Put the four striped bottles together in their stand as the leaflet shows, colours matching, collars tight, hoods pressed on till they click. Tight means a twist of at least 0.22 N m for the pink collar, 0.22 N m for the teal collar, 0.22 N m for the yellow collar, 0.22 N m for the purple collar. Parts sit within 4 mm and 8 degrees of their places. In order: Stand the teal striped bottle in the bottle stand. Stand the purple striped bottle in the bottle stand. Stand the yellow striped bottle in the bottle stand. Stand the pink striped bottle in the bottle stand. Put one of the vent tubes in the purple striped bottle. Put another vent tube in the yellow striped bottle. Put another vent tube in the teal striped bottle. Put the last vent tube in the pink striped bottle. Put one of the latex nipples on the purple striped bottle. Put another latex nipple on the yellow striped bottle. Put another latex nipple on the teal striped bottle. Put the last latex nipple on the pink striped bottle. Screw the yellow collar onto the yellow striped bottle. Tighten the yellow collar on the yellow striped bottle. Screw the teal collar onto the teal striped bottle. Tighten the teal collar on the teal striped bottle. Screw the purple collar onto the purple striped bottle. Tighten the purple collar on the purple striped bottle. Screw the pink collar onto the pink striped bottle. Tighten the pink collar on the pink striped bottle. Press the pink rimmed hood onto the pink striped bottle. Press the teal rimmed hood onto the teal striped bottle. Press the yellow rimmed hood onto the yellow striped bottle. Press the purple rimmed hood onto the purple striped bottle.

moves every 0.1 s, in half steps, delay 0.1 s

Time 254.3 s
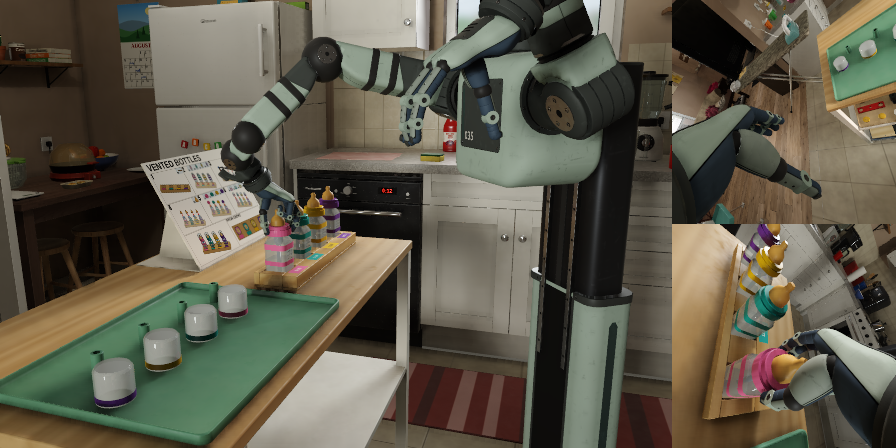C513 R466577578500600500584500555051t507508604i522572605m506572605r491536547e494485568 L528511407501600500597499526081t513510603i518411604m503410605r489410602e557438468

Rt501499500i499501500m500501500
Rt501499500m500501500
Rt501495500i500504500m500504500
R504496501t503492500i499508500m500507500r500499504
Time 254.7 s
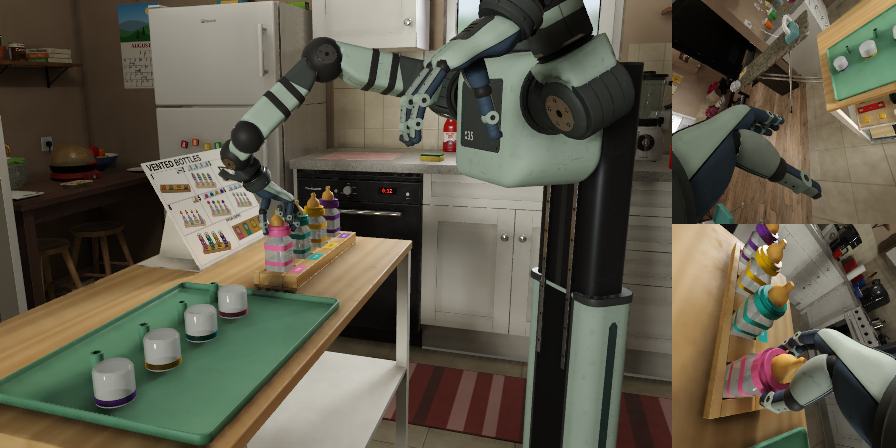C513 R465577578500600500584500554055t507506604i522573605m506574605r491536547e494485568 L528511407501600500597499526081t513510603i518411604m503410605r489410602e557438468

R504476501t504490500i499510500m500510500
R502450499500496500500i498506500m499507500r500499505
R498426487500480500500t502497500i499501500m499502500r500499504
R493418475500462500500r500499504
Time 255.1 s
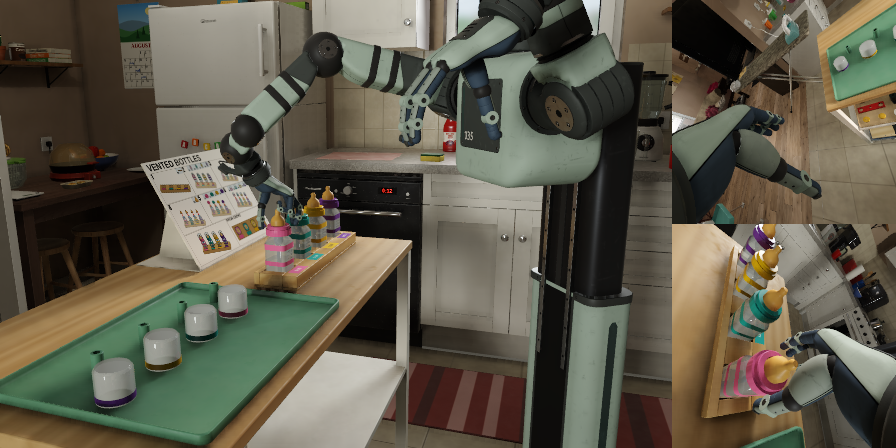C513 R465570578500600500583500556074t511496604i520583605m506583605r491535552e496478566 L528511407501600500597499526081t513510603i518411604m503410605r489410602e557438468

R489434461500440500500
R485462454500422500500t501500501
R484488451500412500500
R483502453500410500500
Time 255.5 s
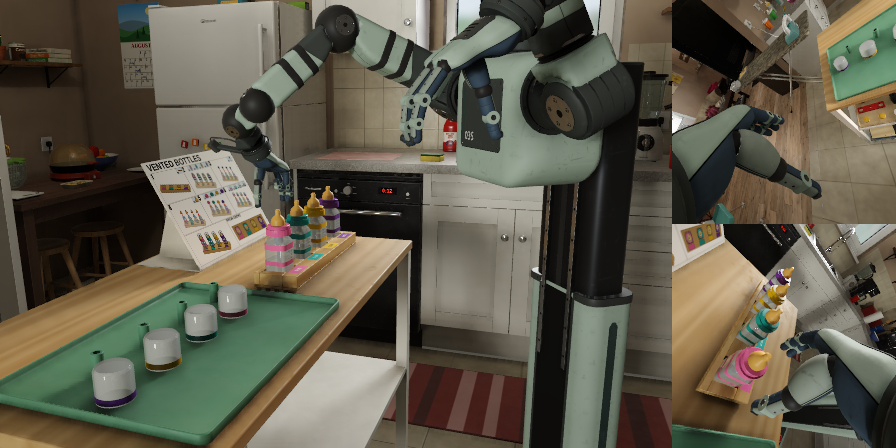C513 R462558568500600500540500592074t512496605i520582605m505582605r491534555e504468554 L529512406501600500597499526081t513510603i518411604m503410605r489410602e557438468

R484510457500410500500
R486516458499412502500
R486520458499412502500
R485520460500412500500
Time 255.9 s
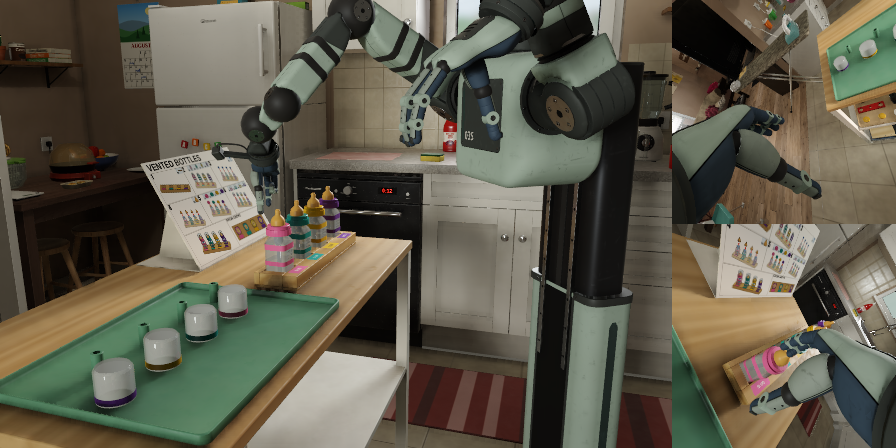C513 R458562558500600500475500597073t513496605i520582605m505582605r491534555e510463548 L529512406501600500597499526081t513510603i518411604m503410605r489410602e557438468

R485522460500410500500
R485524460499410502500
R483526459498412501500
R483528461498412501500e496502505
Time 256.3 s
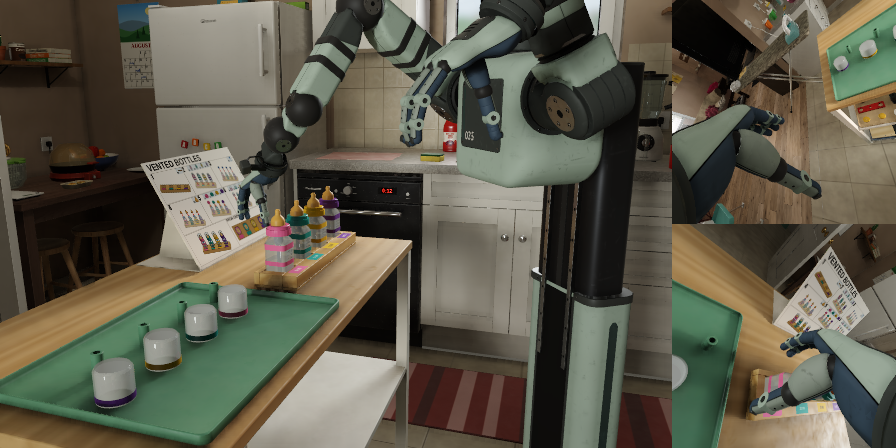C513 R455567549500600500420500561073t513496605i520582605m505582605r491534555e512461547 L529512406501600500597499526081t513510603i518411604m503410605r489410602e557438468

R485532462498410499500
R485534460500410500500
R482540457499412502500
R480548456498412501500
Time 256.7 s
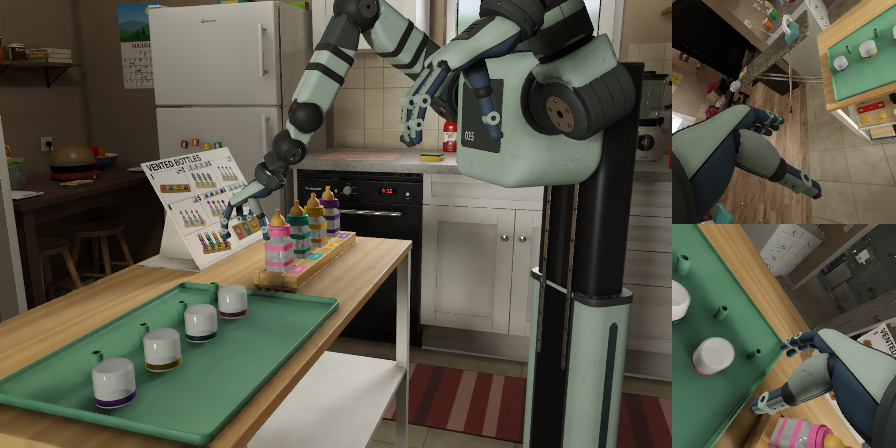C513 R451575539500600501400500499073t513496605i520582605m505582605r491534555e508464551 L529512406500600500597499526081t513510603i518411604m503410605r489410602e557438468

R480554456498414499500
R483558459500422500500
R487554467500440500500
R492546479498458499500
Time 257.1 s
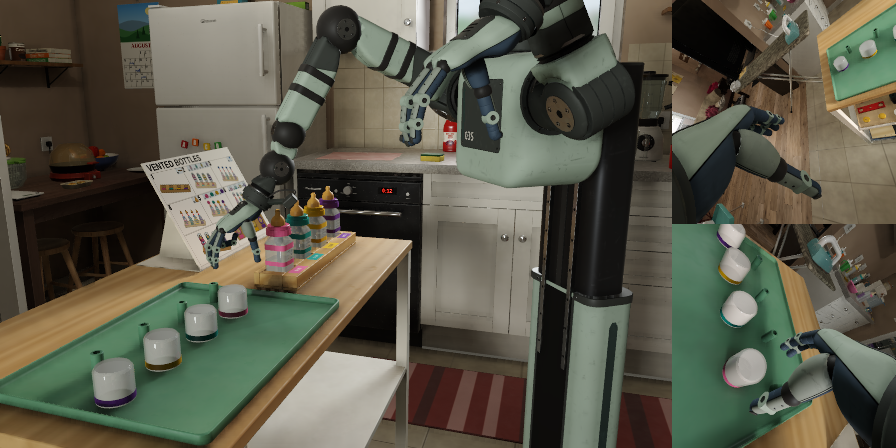C513 R448585531500600501413500451073t513496605i520582605m505582605r491534555e499476556 L528512407501600500597499526081t513510603i518411604m503410605r489410602e557438468

R497526489498478501500
hold
R501498502500500500500
hold
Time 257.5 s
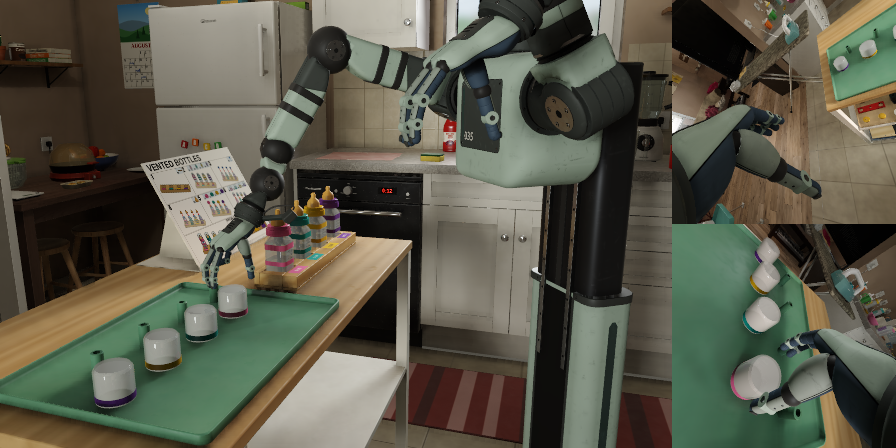C513 R447590528500600500421500439073t513496605i520582605m505582605r491534555e497481557 L528512407501600500597499526081t513510603i518411604m503410605r489410602e558438468

hold
hold
hold
hold
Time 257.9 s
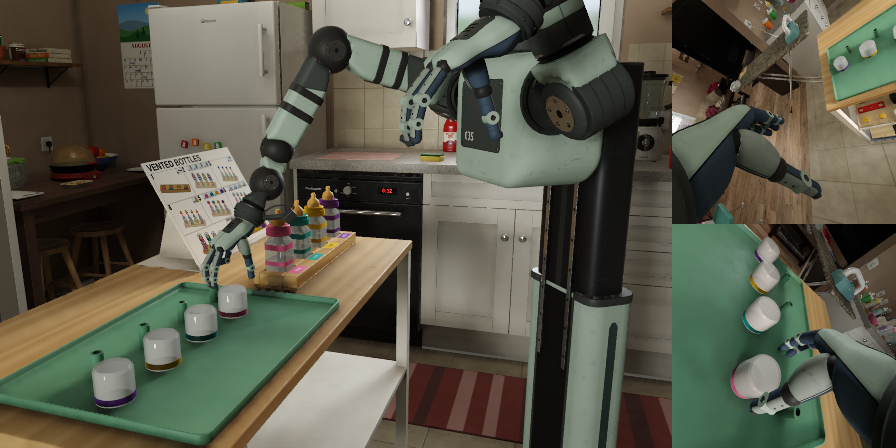C513 R447590529500600500421500439073t513496605i520582605m505582605r491534555e497481557 L528512407501600500597499526081t513510603i518411604m503410605r489410602e557438468

R499500502
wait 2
R501498502
hold
R501508502t500502500i500496500m500497500
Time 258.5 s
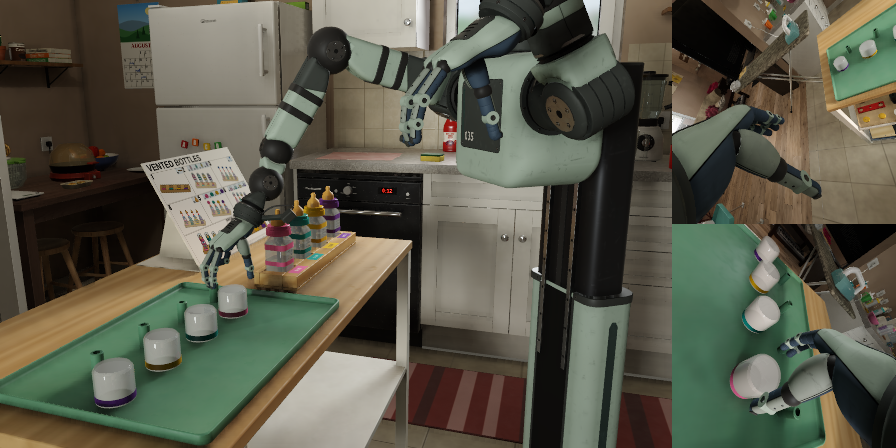C513 R446590529500600500421500439073t513496605i520582605m505582605r491534555e497481557 L528512407501600500597499526081t513510603i518411604m503410605r489410602e557438468

R504524501t500503500i500494500m500495500
R504534501
R502532501t500503499i500494500m500495500
R501522502i500494500m500495500
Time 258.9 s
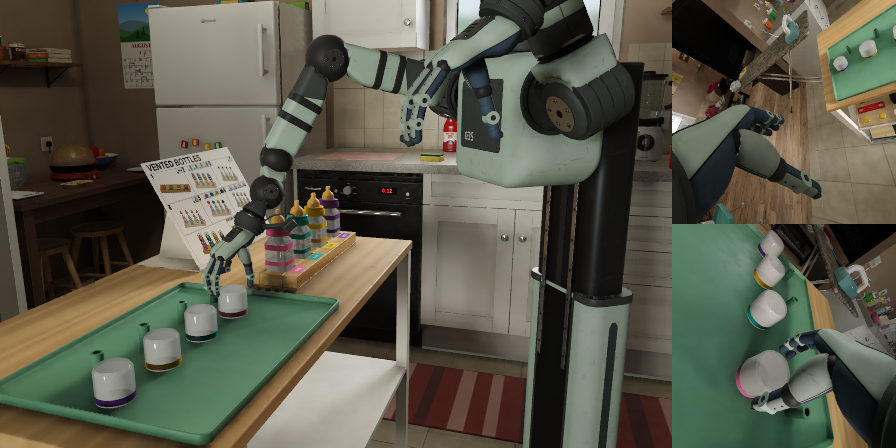C513 R447596529500600500421500439064t513500605i520575605m505577605r491534555e496486556 L528512407501600500597499526081t513510603i518411604m503410605r489410602e557438468

Rt500503500i500494500m500495500
Rt500505500i500495500m500495500
Rt500506500i500495500m500495500
Ri500495500m500495500
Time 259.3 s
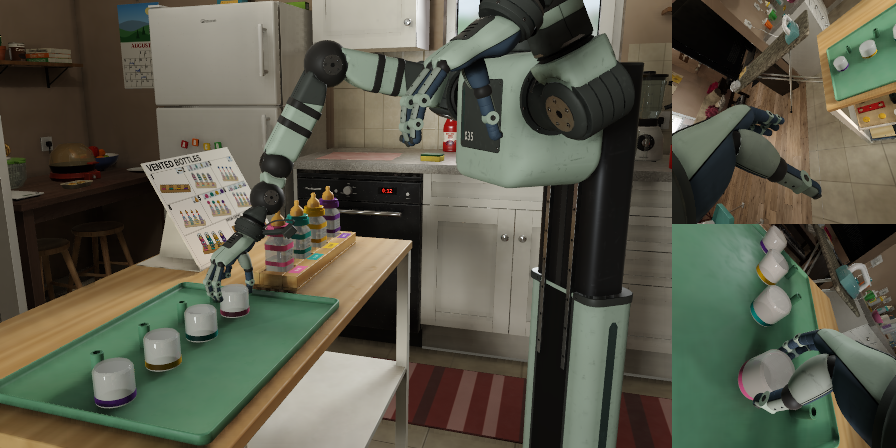C513 R447597529500600500421500439053t513504604i520569605m505570605r491534555e496487557 L529512407501600500597499526081t513510603i518411604m503410605r489410602e557438468

Rt500499500i499500500m500495500
Rt500502500i499499500m500499500
Rt501517500i499493500m500495499r500500499
Rt502532496i499486499m500489497r500500497
Rt503540491i499481497m500483495
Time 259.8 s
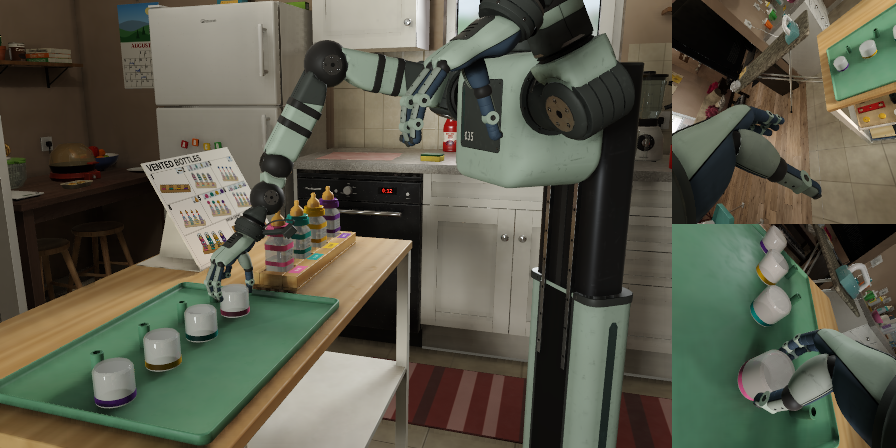C513 R447597529500600500421500439050t513506605i520569606m505569605r491534554e496487557 L528512407501600500597499526081t513510603i518411604m503410605r489410602e557438468

R503486503i498480496m500482495
R504466507i498479495m500481494r500500498
R509444519r500500498
R516428536i498480496r500500498
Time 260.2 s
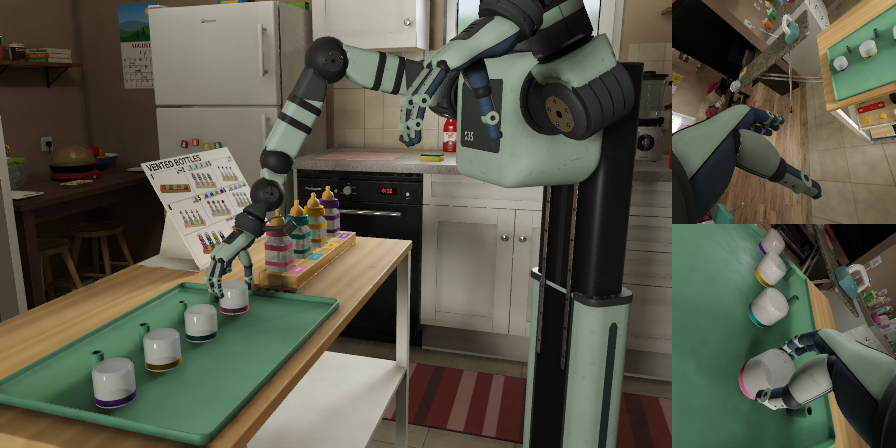C513 R447591531500600500421500439049t513507605i521568605m505568605r491534551e497481558 L528512406501600500597499526081t513510603i518411604m503410605r489410602e557438468

R522418551t503538490m500482495r500500498
R525414560498498499500
R526414565r500501498
R526416565
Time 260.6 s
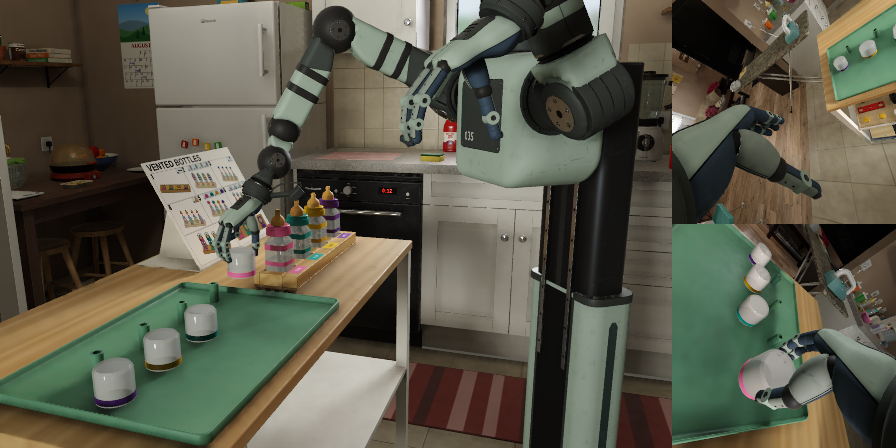C513 R452573542500600500421499438049t513507605i521568605m505568605r491534549e503464566 L529512407501600500597499526081t513510603i518411604m503410605r489410602e558438468

R526418566
R529420570501498498500
R532428575r500501499
R534440581500498500500
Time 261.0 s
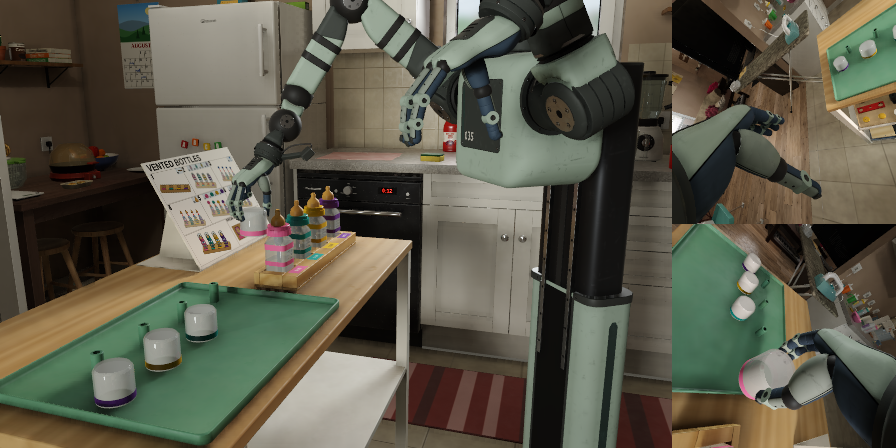C513 R457558555500600500422500438049t513507605i521568605m505568605r491535548e513451576 L528512407501600500597499526081t513510603i518411604m503410605r489410602e557438468

R535458584500498500500
R532478581
R527496569500498500500
R523508555
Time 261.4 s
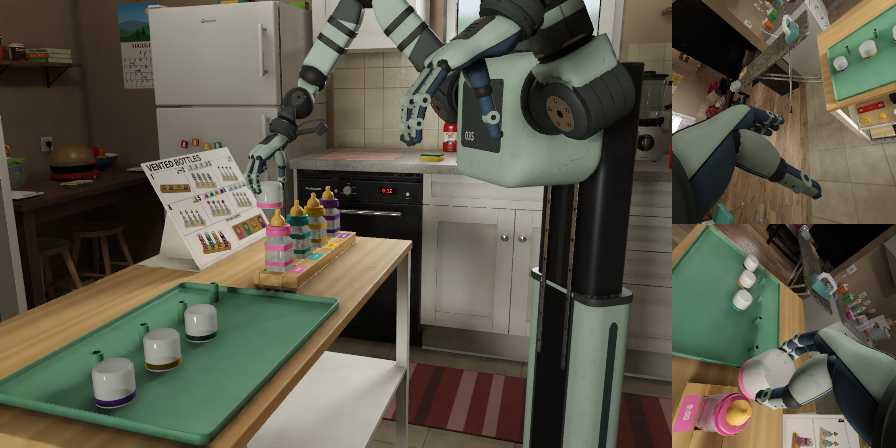C513 R463551572500600500422500437049t513507605i521568605m505568605r491536547e519446587 L529511407500600500597499526081t513510603i518411604m503410605r489410602e557438468

R516510536
hold
hold
R502498499
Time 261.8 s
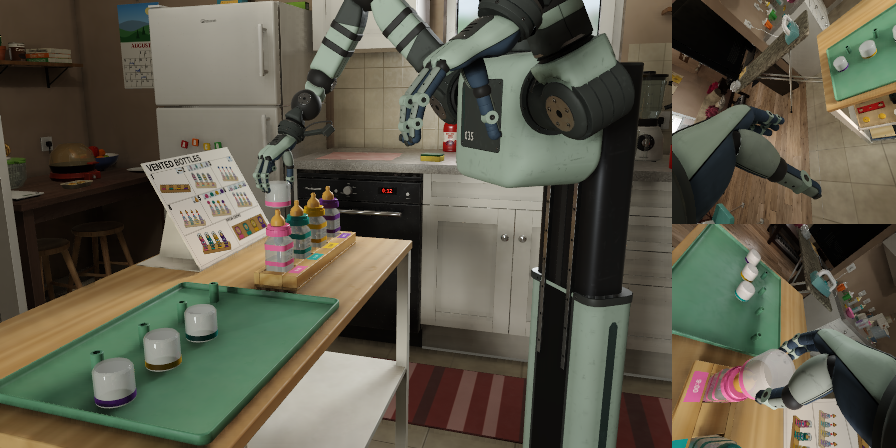C513 R465553579500600500423500437049t513507605i521568605m505568605r491536547e519447591 L528511407501600500597499526081t513510603i518411604m503410605r489410602e557438468

hold
hold
R499512502
R497524503
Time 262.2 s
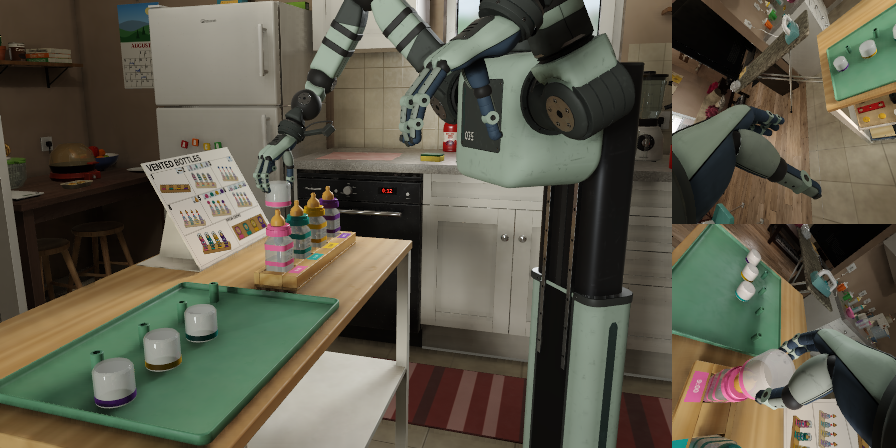C513 R465553579500600500423500437049t513507605i521568605m505568605r491536547e518448591 L529511407501600500597499526081t513510603i518411604m503410605r489410602e557438468

R499536504
R501540502
R502536501
R502526501500502500500
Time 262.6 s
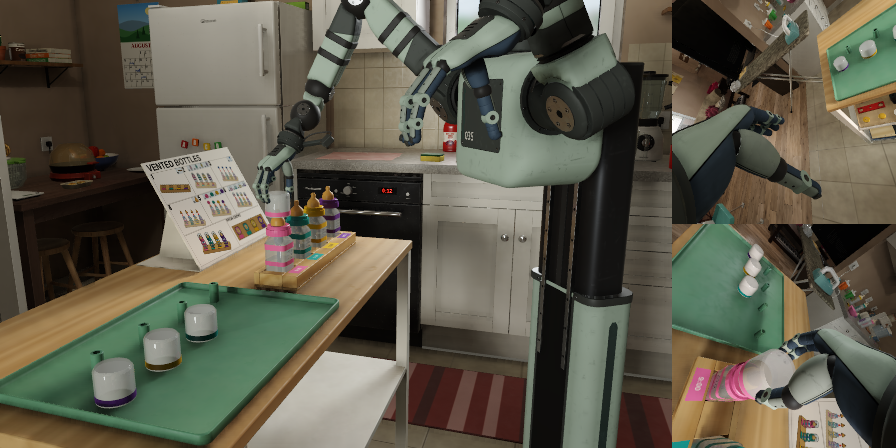C513 R465561579500600500423500437049t513507605i521568605m505568605r491536547e513453593 L528511407501600500597499526081t513510603i518411604m503410605r489410602e557438468

R502516499500516500500
R502510499500530500500
R502508501502536501500
R502508501502534501500
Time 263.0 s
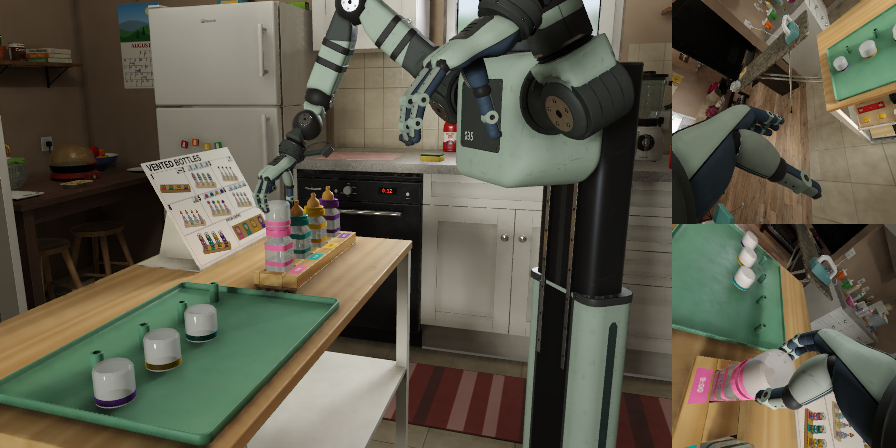C513 R465564579500600500414500448049t513507605i521568605m505568605r491536547e511454590 L528511407501600500597499526081t513510603i518411604m503410605r489410602e557438468

R502512501500522500500
R502518501
R501520502500502500500
R503524503
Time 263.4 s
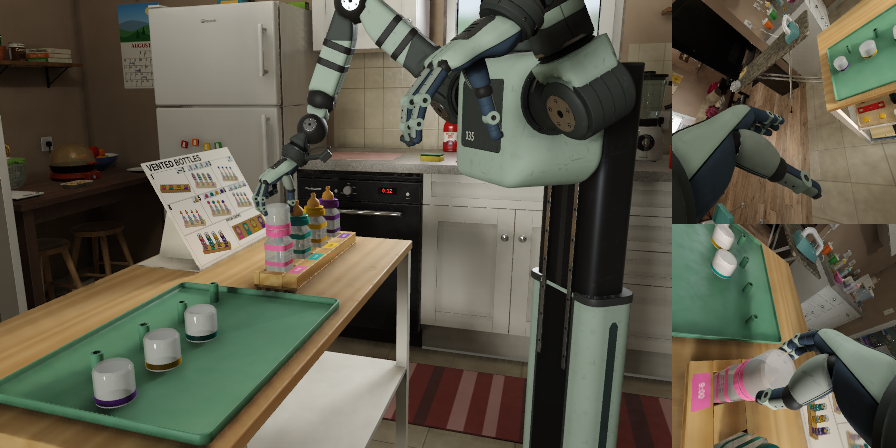C513 R465566579500600500408500460049t512506605i521568605m505567605r491536547e510454588 L529511406500600500597500526081t513510603i518411604m503410605r489410602e557438468

R503524503
R501520504
R501510504
R503500505
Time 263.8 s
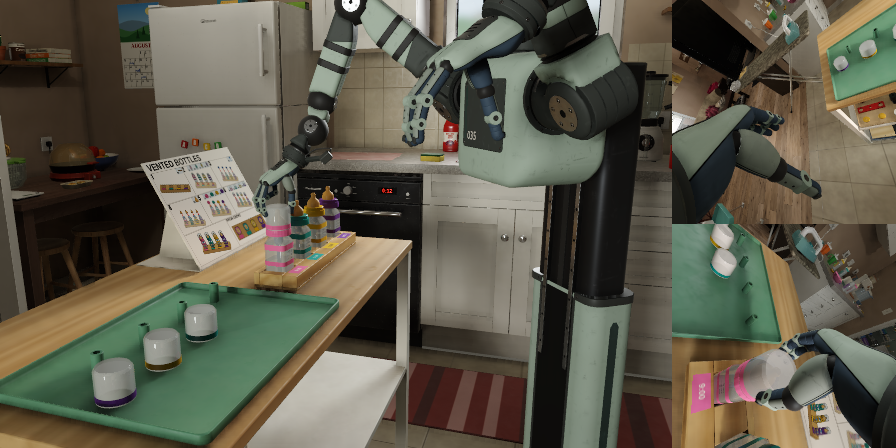C513 R465566579500600500408500461049t512506604i521567605m505567605r491536547e510455588 L529512406500600500597499526081t513510603i518411604m503410605r489410602e557439468

R503486505
R503476503
R504478501
hold
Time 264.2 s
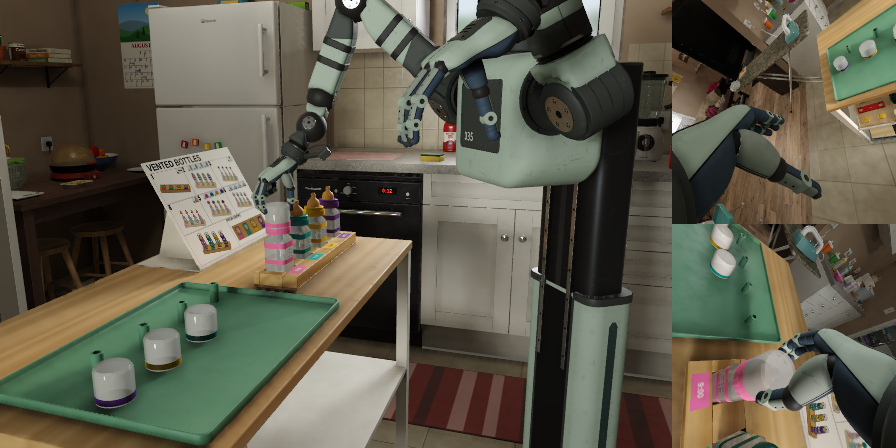C513 R464564579500600500408500460049t512506604i521567605m505567605r491536547e513452588 L528512407501600500597499526081t513510603i518411604m503410605r489410602e557438468

hold
hold
hold
R502498501
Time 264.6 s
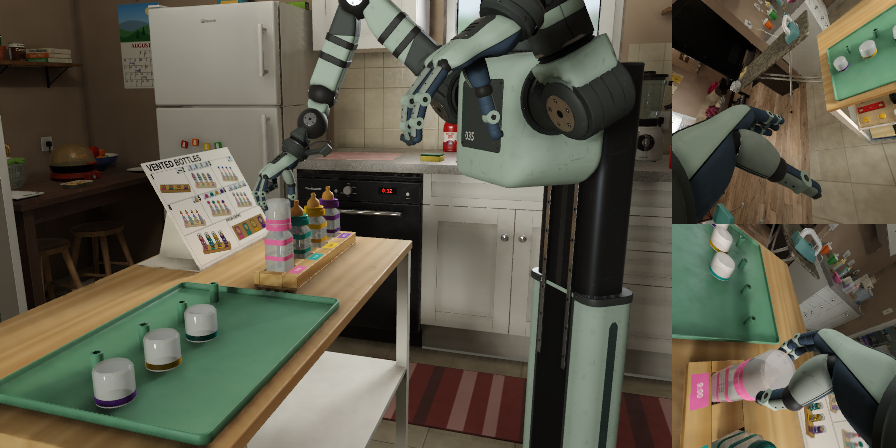C513 R464563579500600500408500460049t512506604i521567605m505567605r491536547e513452588 L528511407501600500597499526081t513510603i518411604m503410605r489410602e557438468

hold
R504500499t502530495i498486498m500487497
R502508501t501510500i499495500m500495499
R502518501t500499500i500501500m500501500
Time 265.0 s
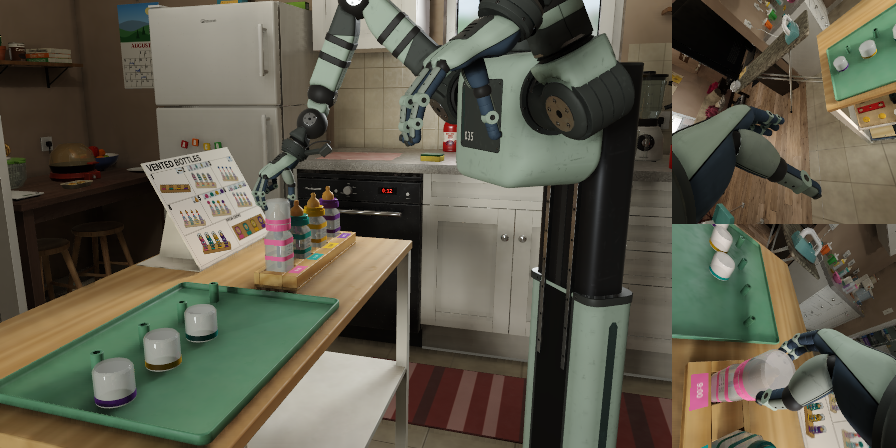C513 R465563579500600500408500460049t512506604i521568605m505568605r491536547e512452588 L529511407501600500597499526081t513510603i518411604m503410605r489410602e557438468

R502514501
Ri500501500m500501500
Rt500500499i500501500m500501500
Rt500498500i500503500m500503500
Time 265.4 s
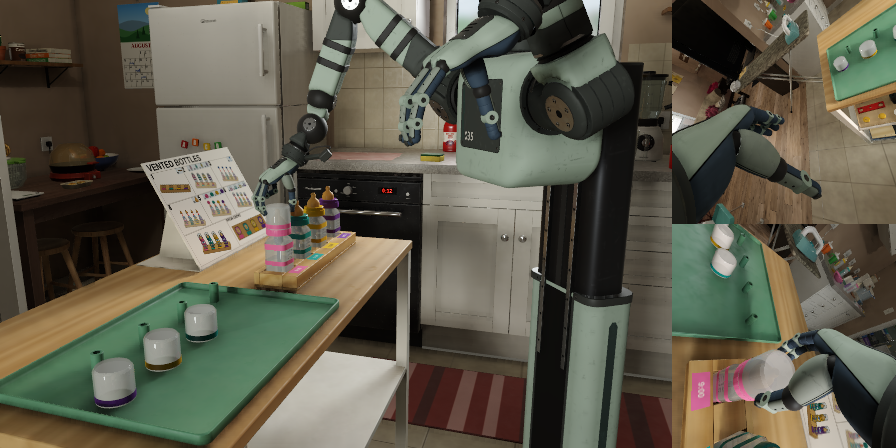C513 R465566579500600500408500460054t512503604i521570605m505570605r491536547e511454588 L528511407501600500597499526081t513510603i518411604m503410605r489410602e557438468

Rt500495500i500507500m500507500r500499502
Rt501494500i499509500m500509500r500499504
Rt501494500i499510500m500510500r500498505
R500496500i499506500r500499505
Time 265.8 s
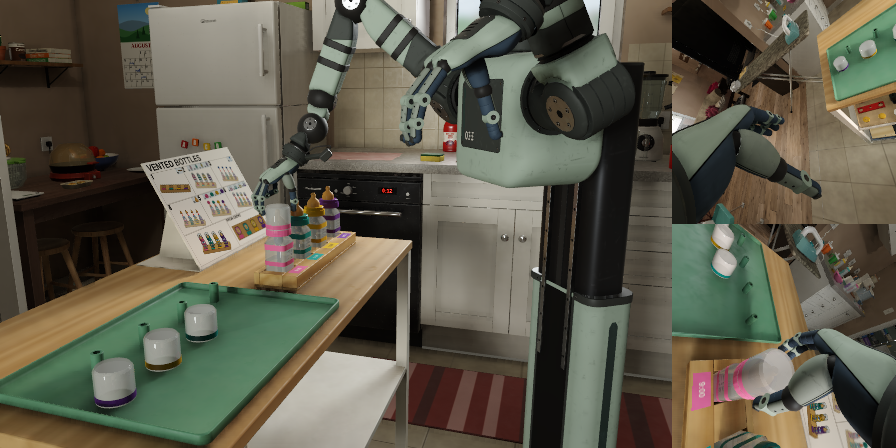C513 R465565579500600500408500460069t512497604i521579605m505579605r491534551e511453588 L529511407501600500597499526081t513510603i518411604m503410605r489410602e557438468

R502476501t500499500r500500504
R501456496
R492450470
R481460440500498500500r500500501e514480441
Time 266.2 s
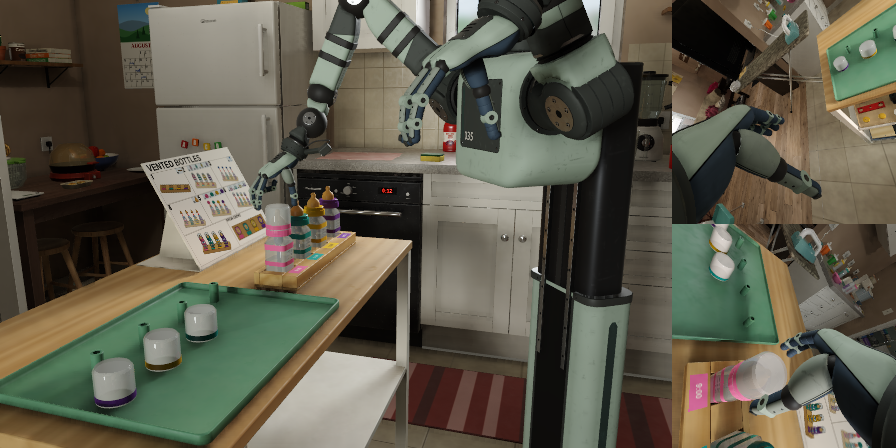C513 R464558577500600500408500460073t513496604i520582605m505582605r491534555e516449585 L529511407501600500597499526081t513510603i518411604m503410605r489410602e557438468

R471482416500496500500e497500428
R465506403500496500500
R463518401500496500500
R465522403500494500500
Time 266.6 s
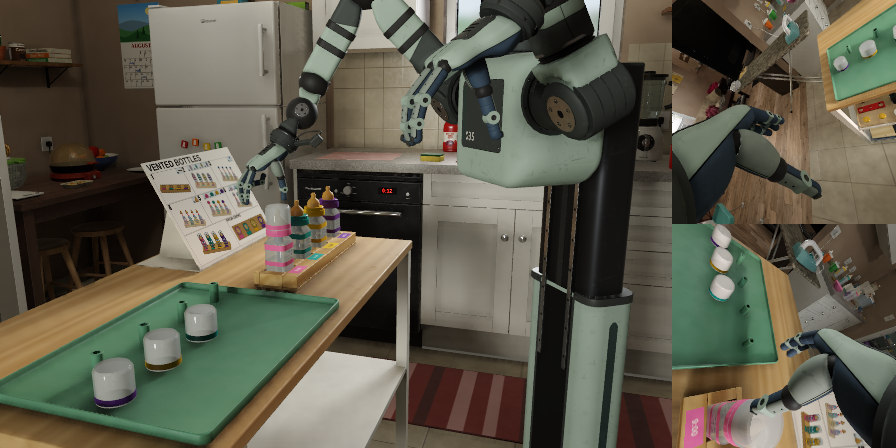C513 R457558557500600500409501457073t513496604i520582605m505582605r491534555e514450570 L528512406501600500596499526081t513510603i518411604m503410605r489410602e557439468

R467528404499494502500
R468534407499494502500
R469540409
R469546411500496500500
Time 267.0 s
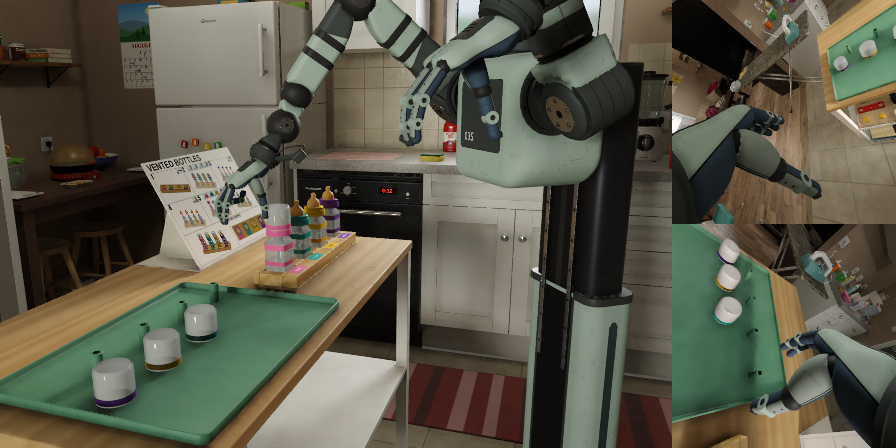C513 R450566537500600500411500454073t513496604i520582605m505582605r491534555e509459557 L529511407500600500597499526081t513510603i518411604m503410605r489410602e557438469

R468552413500494500500
R469556415
R471558418499496502500
R472558420499494502500
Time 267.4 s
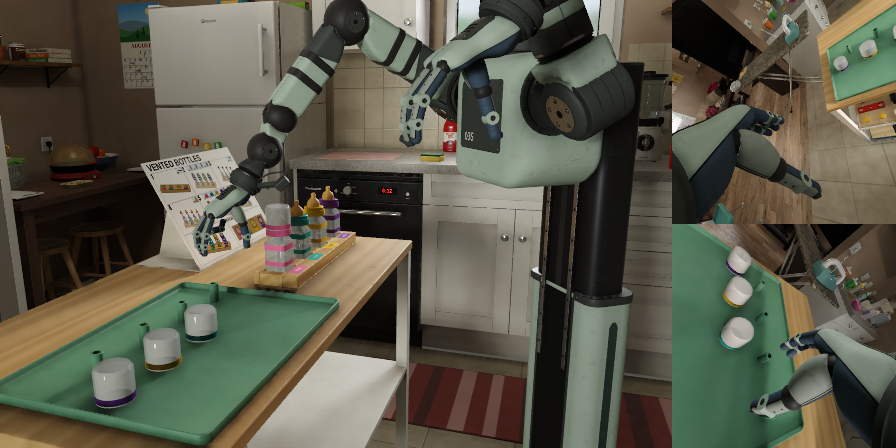C513 R444576520501600500413501452073t513496604i520582605m505582605r491534555e504474547 L528512406501600500597499526081t513510603i518411604m503410605r489410602e558438469

R476554428e477580480
R480546437499498502500e481574486
R483536453499498502500
R488528465
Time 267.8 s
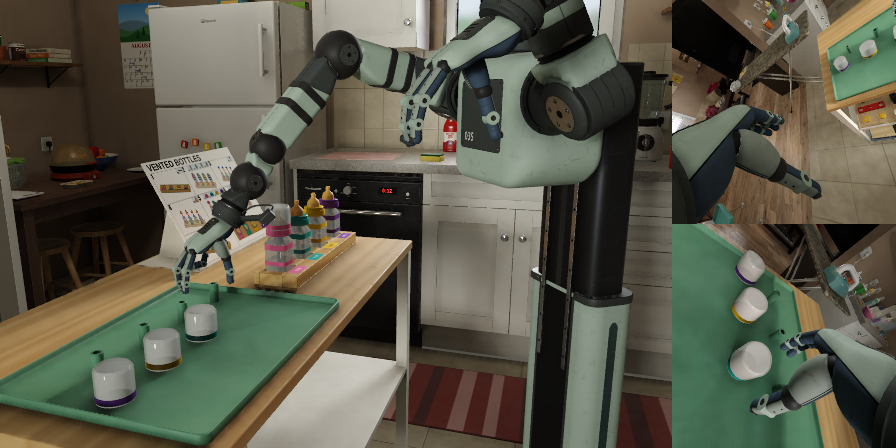C513 R438587505501600500414501449073t513496604i520582605m505582605r491534555e501488543 L528512406501600500597499526081t513510603i518411604m503410605r489410602e558438469

R493514481
hold
hold
hold
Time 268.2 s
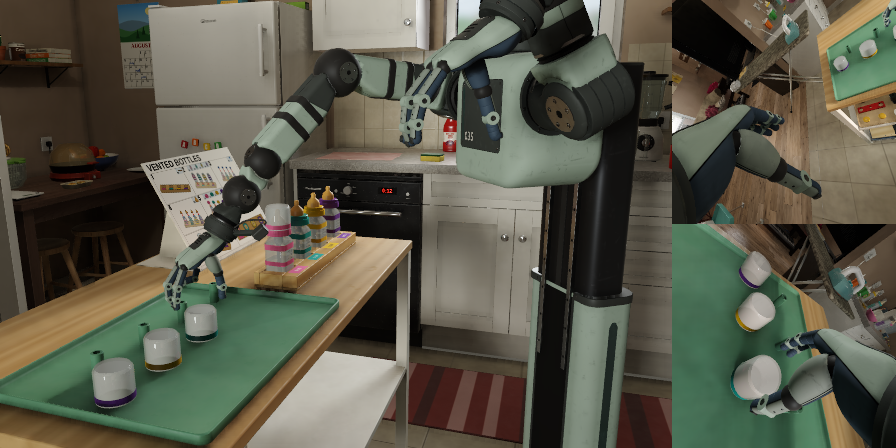C513 R437590501500600500414500449073t513496604i520582605m505582605r491534555e501492542 L529512406500600500597499526081t513510603i518411604m503410605r489410602e558438469

hold
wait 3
R503498505
hold
hold
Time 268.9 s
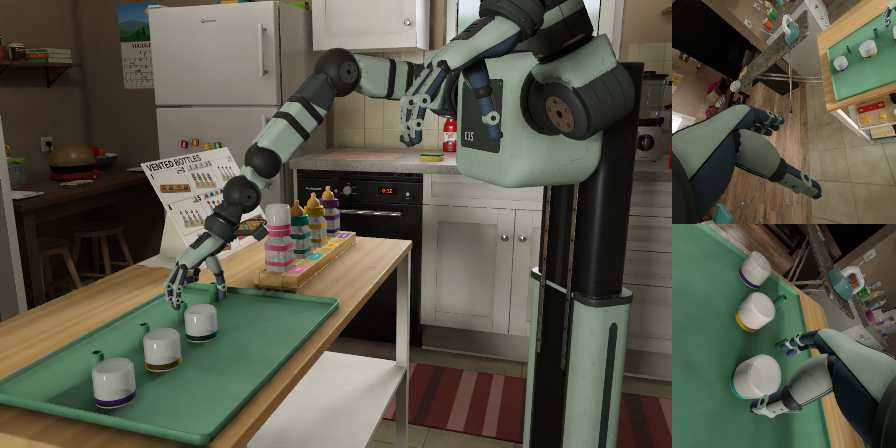C513 R437590501500600500414500449073t513496604i520582605m505582605r491534555e501492542 L529512406501600500597499526081t513510603i518411604m503410605r489410602e558438468

hold
R501514502t500505500i500497500m500496500
R501530502t500507500i500495500m500495500
R501536502i500495500m500495500
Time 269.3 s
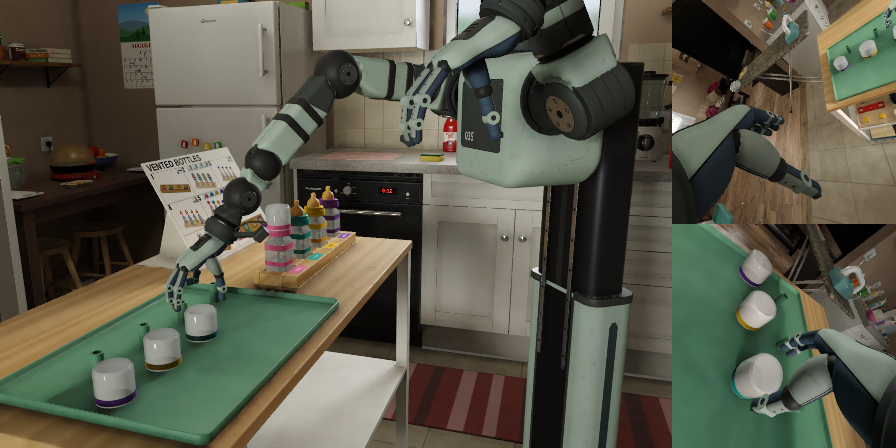C513 R437594501500600500414500449064t513502604i520578605m505578605r491534555e500495542 L529512406500600500597499526081t513510603i518411604m503410605r489410602e558438468

R501528502t500506500i500495500m500495500
R501514502t500506500i500495500m500495500
Rt500506500i500495500m500495500
Rt500506500i500495500m500495500
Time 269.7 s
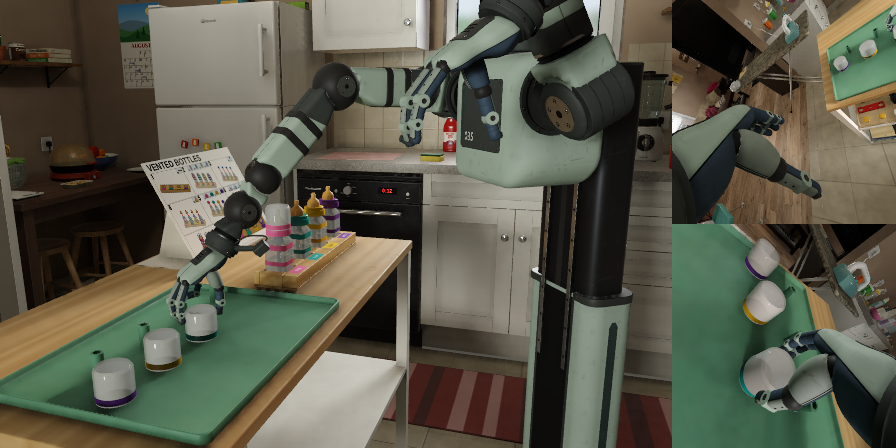C513 R437597502500600500414500449054t513507604i520574605m505573605r491534555e500498542 L528512406501600500597499526081t513510603i518411604m503410605r489410602e558438468

Rt500501500i499500500m500495500
Ri500499500m501500500
Rt501515499i499493500m500494499r500500499
Rt502530495i499486499m500488498r500500497
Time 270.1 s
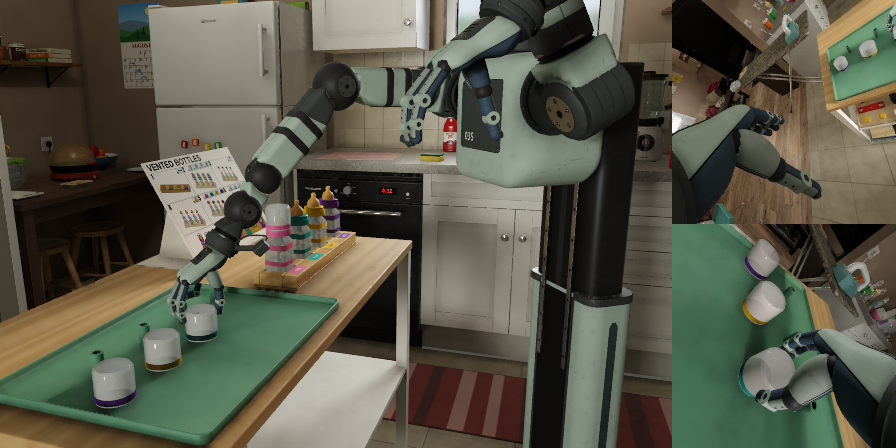C513 R437597502500600500414500449052t513508604i520572605m505572605r491534555e500498542 L529512406500600500597499526081t513510603i518411604m503410605r489410602e558438469

R503494503t503538490i499481498m499482496
R504474507i499480498
R506452514t503537489i498479497m500481495r500500498
R515436538500504500500r500500498
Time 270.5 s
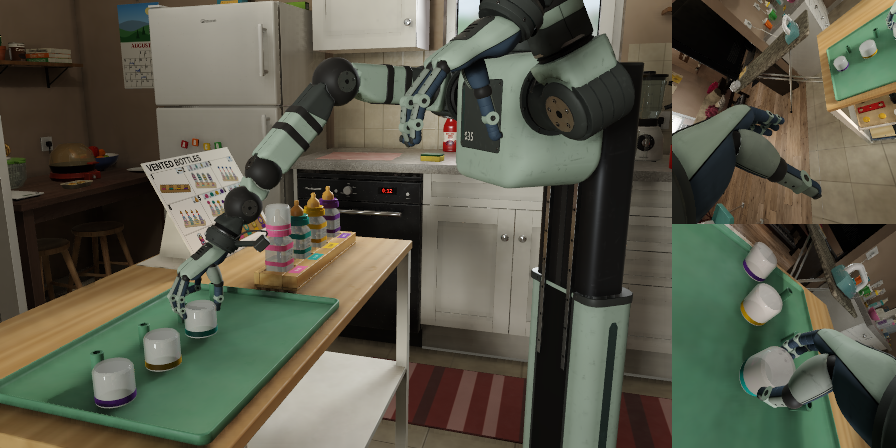C513 R438591503500600500414500449049t513510605i520572605m505571605r491534552e500493543 L528512406501600500597499526081t513510603i518411604m503410605r489410602e558438469

R525432562500508500500r500500498
R530432580500510500500
R533434590500510500500r500501498
R534436592501512498500
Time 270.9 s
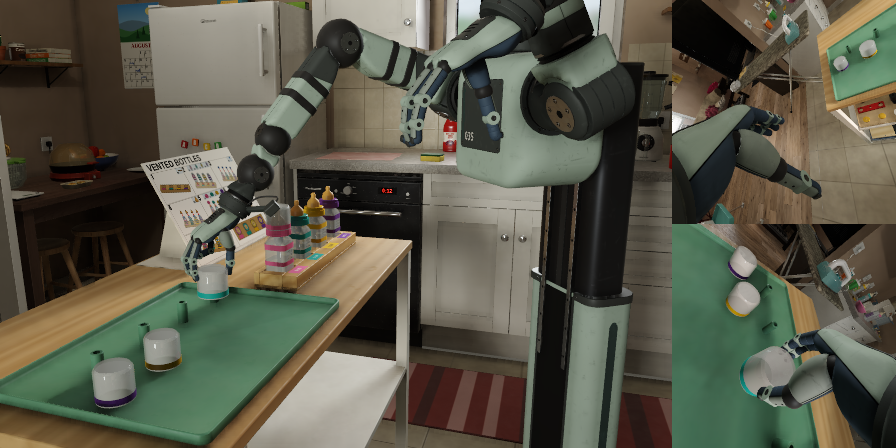C513 R443578518499600500411499454049t513510605i520572605m505571605r491534550e503474549 L529512406501600500597499526081t513510603i518411604m503410605r489410602e558438469

R535436590501512498500
R535438590498512499500r500501498
R535438590498514499500
R534438592501514498500
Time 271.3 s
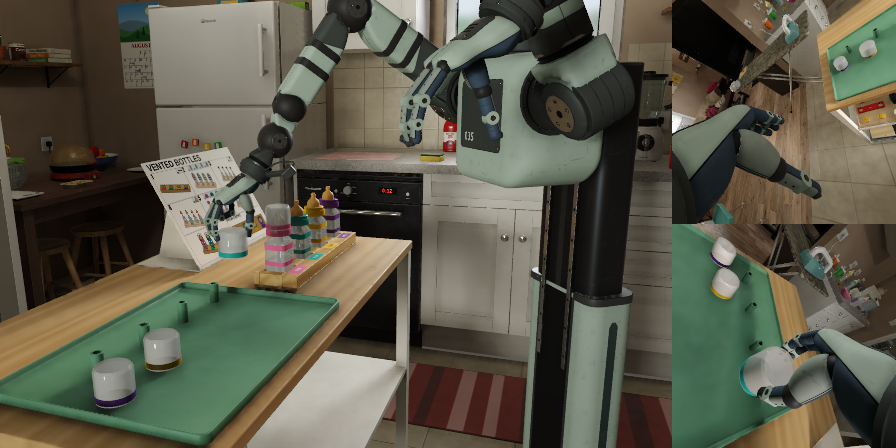C513 R450565537499600500407499463049t513510605i520572605m505571605r491536548e509458560 L529512406501600500597499526081t513510603i518411604m503410605r489410602e557438468

R535436590501514498500
R537438591500514500500
R536444593500514500500
R537452597501514498500
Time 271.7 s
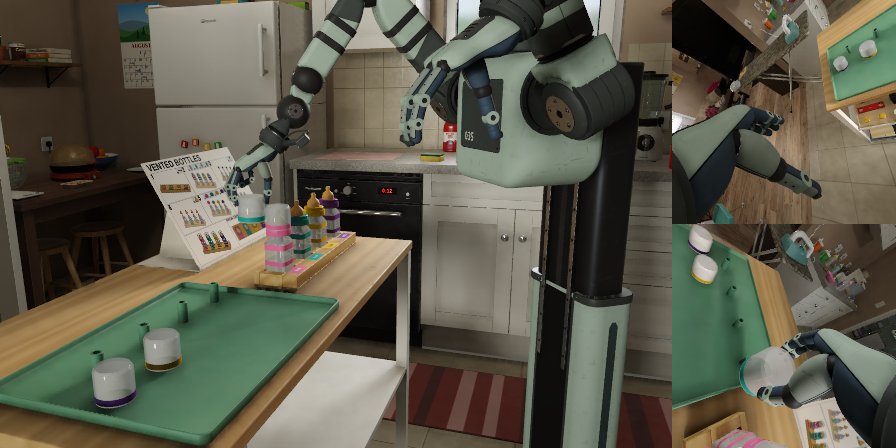C513 R458551559500600500403500474049t513510605i520572605m505571605r491536547e519446571 L529512407501600500597499526081t513510603i518411604m503410605r489410602e557438468

R538460600501514498500
R539470604500514500500
R541482607500516500500
R541498605500514500500
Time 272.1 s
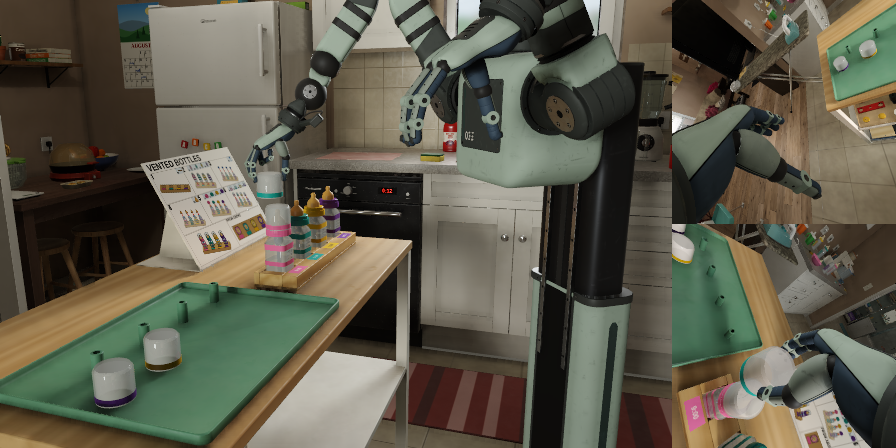C513 R466545581500600500401500485049t513510605i520572605m505571605r491536547e528439585 L529511407501600500597499526081t513510603i518411604m503410605r489410602e557438468

R540512602500514500500
R536522595501512498500e499510546
R532528581501510498500e481514515
R524526564502508501500e474516503
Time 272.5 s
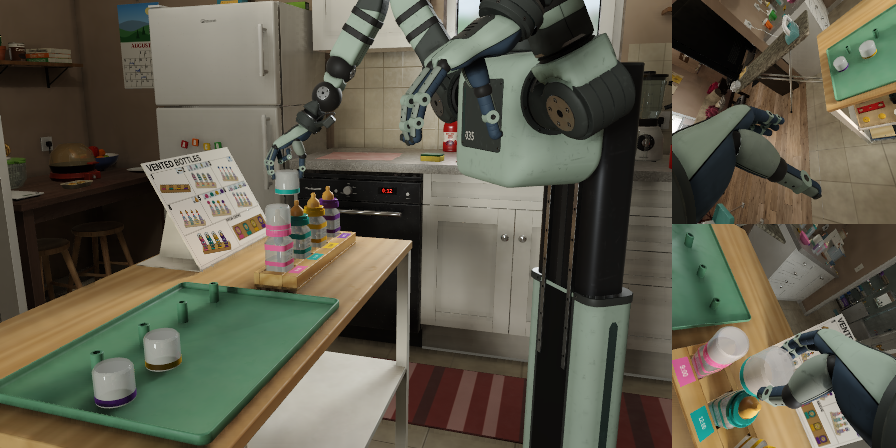C513 R472550599500600500400500492049t513510605i520572605m505571605r491536547e529441595 L529511407500600500597499526081t513510603i518411604m503410605r489410602e557438468

R519518548502506501500e484514512
R513508527e494508513
R508502509e496504505
Re496502499
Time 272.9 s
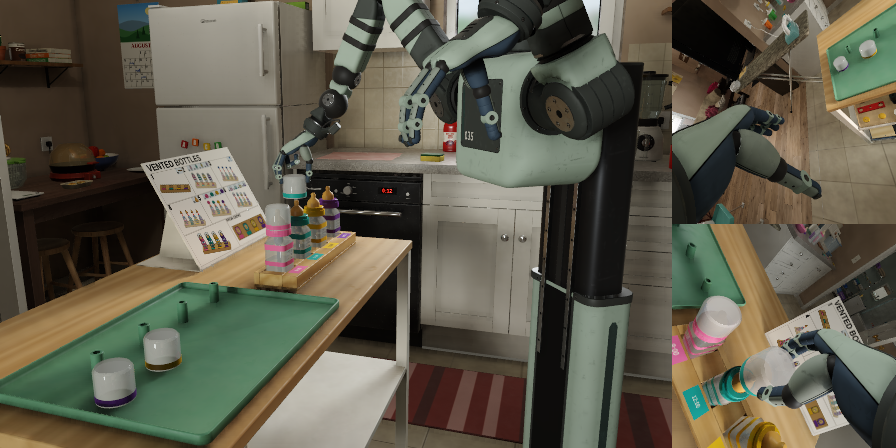C513 R474552605500600500400500495049t513510605i520572605m505571605r491536547e527443597 L528511407501600500597499526081t513510603i518411604m503410605r489410602e557438468

hold
hold
hold
R502498499
